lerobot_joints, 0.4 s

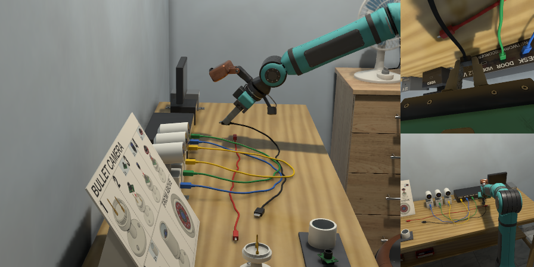R joints -10 4 113 -6 23 7, 794 122 73, 64 7 -76, -12 99 -1, 19. Base. Camera 117 1820 617, 40 -86 -31, -91 -42 1
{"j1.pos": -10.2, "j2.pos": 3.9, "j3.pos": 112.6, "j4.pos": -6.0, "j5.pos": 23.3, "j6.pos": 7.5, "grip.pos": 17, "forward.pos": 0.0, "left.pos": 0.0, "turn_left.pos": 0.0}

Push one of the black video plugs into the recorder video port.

{"j1.pos": -9.7, "j2.pos": 8.0, "j3.pos": 110.4, "j4.pos": 17.9, "j5.pos": 22.5, "j6.pos": -25.1, "grip.pos": 0, "forward.pos": -0.1, "left.pos": 0.0, "turn_left.pos": 0.0}
